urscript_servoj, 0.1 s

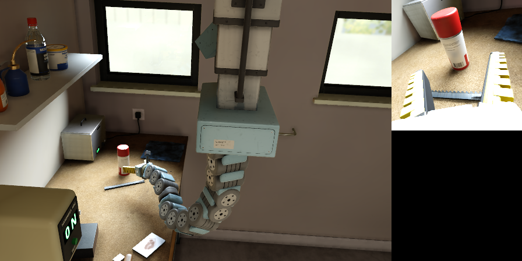R joints -24 3 -17 25 -1 -12 -33, 631 441 112, 73 62 -29, 64 -77 -1, 92. Torso joints 379. Base. Camera -910 75 1085, 90 3 -44, 6 -100 4
servoj([-0.4258, 0.0447, -0.2909, 0.4277, -0.0170, -0.2150, -0.5796])
rq_move(0)
set_torso([0.379])
set_base([0.000, 0.000, 0.0000])

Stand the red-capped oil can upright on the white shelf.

servoj([-0.4352, 0.0454, -0.2672, 0.4257, 0.0413, -0.2075, -0.5931])
set_base([0.000, 0.000, 0.0001])
